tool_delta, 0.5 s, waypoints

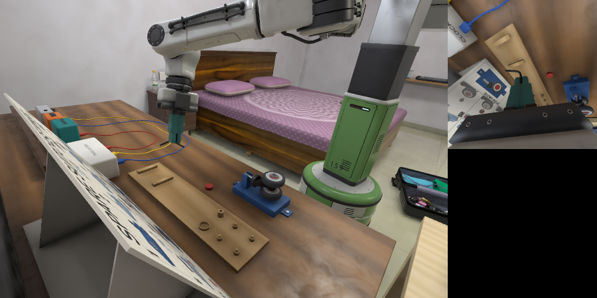R -113 246 551, -4 94 -35, 86 21 46, 3. Camera 370, 3 44 90, 100 -7 0

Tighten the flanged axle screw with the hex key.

R550482547518512467497
